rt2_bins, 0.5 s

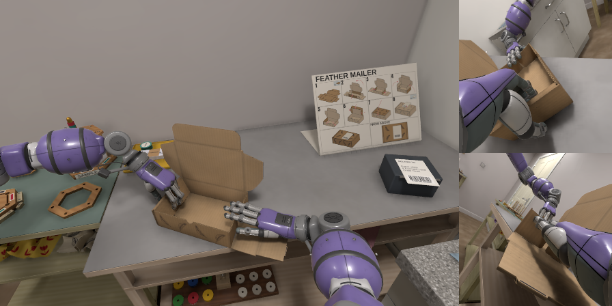R 537 -163 -19, 2 60 -80, 0 80 60, 29, tips 56 104 74, 26 144 96, 4 153 102, -18 144 98. L 534 100 36, 6 -6 -100, 0 100 -6, 36, tips 15 -21 124, 24 -72 125, 6 -72 125, -10 -38 64. Base. Camera 146 -297 558, 75 34 -57, 37 -93 -7

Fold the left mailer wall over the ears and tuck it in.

0 128 128 128 128 128 128 184 128 128 128 128 130 126 128 128 128 128 129 128 128 122 159 134 129 129 131 128 130 128 128 124 128 128 125 128 128 128 130 128 128 128
